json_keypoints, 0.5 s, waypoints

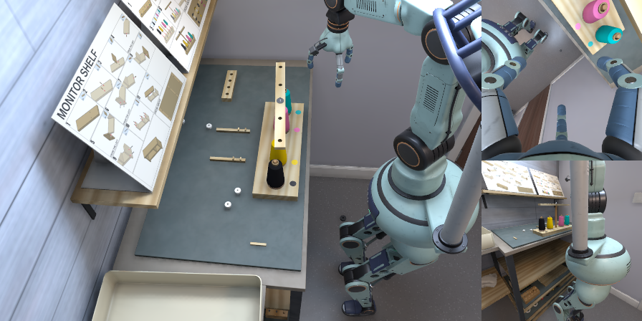R 213 -259 1184, 0 1 -100, 20 -98 -1, 119, tips 0 -68 147, 59 34 147, -59 34 147. Base. Camera 374 771 2053, 10 -61 -79, -100 -6 -8
{"arm": {"points": [213.0, -259.6, 1303.8, 199.7, -190.5, 1184.2, 226.9, -327.1, 1183.4], "thumb": [0.0, -67.6, 146.6], "index": [58.6, 33.6, 146.6], "middle": [-58.8, 33.6, 146.7]}, "base": [0.0, 0.0, 0.000]}

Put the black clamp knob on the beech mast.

{"arm": {"points": [151.8, -287.6, 1307.8, 137.2, -218.8, 1188.1, 164.5, -355.9, 1187.6], "thumb": [0.0, -67.8, 146.5], "index": [58.9, 33.7, 146.6], "middle": [-59.2, 33.7, 146.7]}, "base": [0.0, -0.1, 0.000]}
